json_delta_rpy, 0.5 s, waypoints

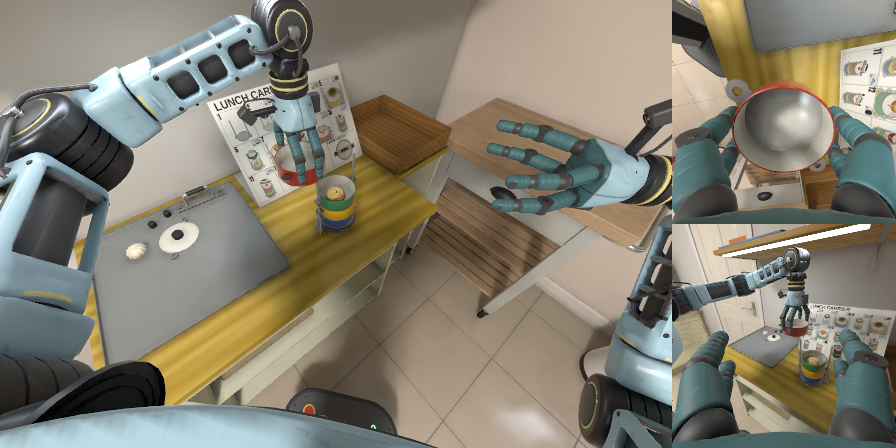R 440 -155 354, 12 99 -7, 99 -13 -3, 112, tips 19 -66 131, 19 66 131, -19 66 131, -19 -66 131. L 526 171 247, -1 0 -100, 77 63 0, 88, tips 19 52 131, 19 -52 131, -19 -54 131, -19 52 132. Base. Camera 128 15 566, 61 12 -78, 20 -98 0

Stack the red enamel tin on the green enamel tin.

{"right": {"position": {"x": 0.0, "y": -1.0, "z": -0.1}, "rotation": {"roll": 0.0, "pitch": -0.1, "yaw": 0.0}}, "left": {"position": {"x": 68.7, "y": -67.1, "z": -10.3}, "rotation": {"roll": 0.1, "pitch": -0.1, "yaw": -25.8}, "grip": 0.66, "thumb": {"thumb_x": -0.5, "thumb_y": -17.9, "thumb_z": 1.0}, "index": {"index_x": 0.0, "index_y": 26.9, "index_z": 0.6}, "middle": {"middle_x": 0.0, "middle_y": 28.5, "middle_z": 0.7}, "ring": {"ring_x": 0.0, "ring_y": -26.8, "ring_z": 0.0}}, "base": {"forward": -0.1, "left": 0.2, "turn_left": 0.0}}
